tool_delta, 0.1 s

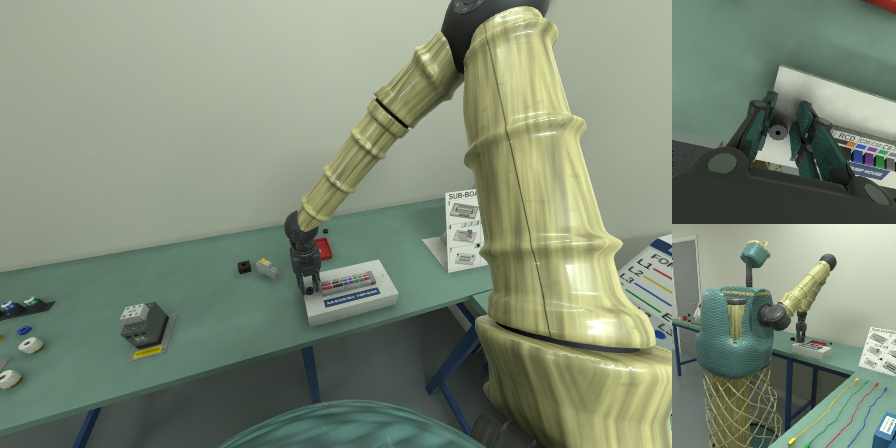R -86 589 438, 0 100 -1, 96 0 27, 28. Base. Camera 675, 0 62 78, 100 0 0

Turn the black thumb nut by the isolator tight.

R496494500500501500500 B500500500
